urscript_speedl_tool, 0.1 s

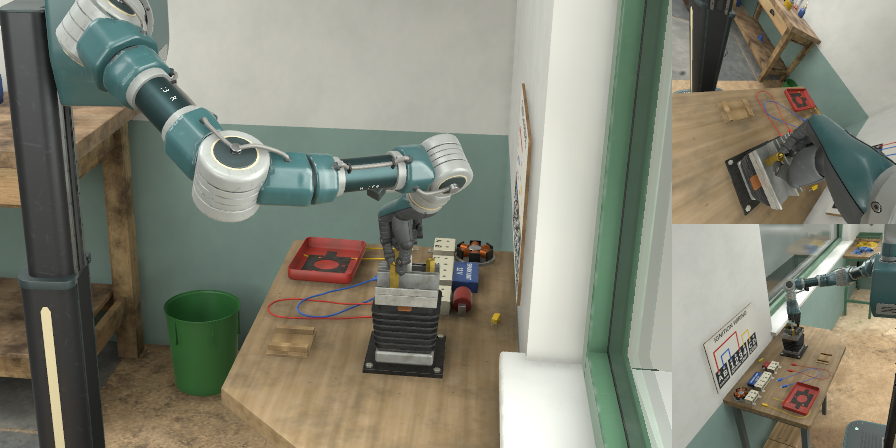R 99 645 1508, 0 100 0, -44 0 90, 3, tips 15 34 124, 16 60 126, 7 43 74, -10 40 66, -21 40 59. Base. Camera 829, 0 36 93, 100 0 0

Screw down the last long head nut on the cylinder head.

speedl(in_tool([-0.001, -0.006, 0.000, 0.08, 0.04, 2.13]), a=5)
rq_move(255)
set_thumb([0.010, 0.056, -0.021])
set_index([0.012, -0.050, -0.031])
set_middle([0.000, 0.000, 0.000])
set_ring([0.000, 0.000, 0.000])
set_little([0.000, 0.000, 0.000])
set_base([0.000, 0.000, 0.00])
